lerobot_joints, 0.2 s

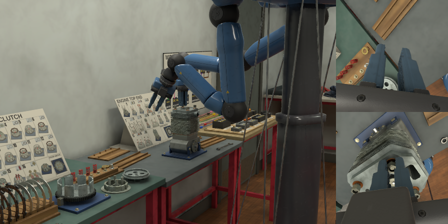R joints -34 53 44 0 -97 24, 600 138 1032, 0 0 -100, 18 -98 0, 12. L joints 31 -14 143 0 -98 126, 363 390 1066, 44 27 -85, -28 -86 -42, 22. Torso joints 782. Base. Camera -1344 1064 1349, 90 -39 -17, -40 -92 0
{"right_j1.pos": -34.2, "right_j2.pos": 52.7, "right_j3.pos": 43.9, "right_j4.pos": 0.0, "right_j5.pos": -96.9, "right_j6.pos": 24.1, "right_grip.pos": 13, "left_j1.pos": 31.5, "left_j2.pos": -14.3, "left_j3.pos": 143.3, "left_j4.pos": -0.1, "left_j5.pos": -97.6, "left_j6.pos": 126.3, "left_grip.pos": 24, "t1.pos": 782.2, "forward.pos": 0.0, "left.pos": 0.0, "turn_left.pos": 0.0}

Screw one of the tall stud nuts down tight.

{"right_j1.pos": -34.1, "right_j2.pos": 52.4, "right_j3.pos": 44.4, "right_j4.pos": 0.2, "right_j5.pos": -96.9, "right_j6.pos": 51.3, "right_grip.pos": 0, "left_j1.pos": 31.4, "left_j2.pos": -14.2, "left_j3.pos": 143.2, "left_j4.pos": -0.1, "left_j5.pos": -97.6, "left_j6.pos": 126.4, "left_grip.pos": 24, "t1.pos": 782.2, "forward.pos": 0.2, "left.pos": 0.0, "turn_left.pos": 0.0}
